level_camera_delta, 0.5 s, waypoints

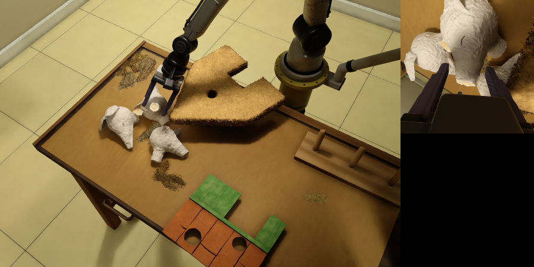R -171 885 702, -45 86 -22, 88 38 -29, 56. Camera 983, -3 83 56, 100 3 0

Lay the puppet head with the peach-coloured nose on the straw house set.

R500500500500500500460
